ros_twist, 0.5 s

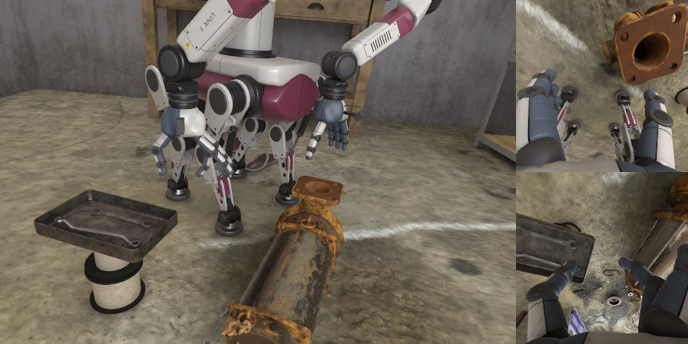R 273 -419 342, 1 0 -100, 67 74 0, 63, tips 0 -48 145, 23 102 129, 0 33 147, -23 103 129. L 389 -18 341, 0 0 -100, 0 -100 0, 126, tips 0 76 145, 23 -74 147, 0 -74 147, -23 -74 147. Camera 851 -818 660, -61 68 -41, 72 69 7

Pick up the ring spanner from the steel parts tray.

right_twist: {linear: {x: -0.029, y: -0.069, z: -0.022}, angular: {x: 0.00, y: 0.00, z: -0.70}}
right_gripper: {position: 0.033}
right_thumb: {thumb_x: 0.000, thumb_y: 0.031, thumb_z: 0.000}
right_index: {index_x: 0.000, index_y: 0.000, index_z: 0.000}
right_middle: {middle_x: 0.000, middle_y: -0.015, middle_z: 0.000}
right_ring: {ring_x: 0.000, ring_y: 0.000, ring_z: 0.000}
left_twist: {linear: {x: 0.000, y: 0.000, z: 0.000}, angular: {x: 0.00, y: 0.00, z: 0.00}}
left_gripper: {position: 0.126}
left_thumb: {thumb_x: 0.000, thumb_y: 0.000, thumb_z: 0.000}
left_index: {index_x: 0.000, index_y: 0.000, index_z: 0.000}
left_middle: {middle_x: 0.000, middle_y: 0.000, middle_z: 0.000}
left_ring: {ring_x: 0.000, ring_y: 0.000, ring_z: 0.000}
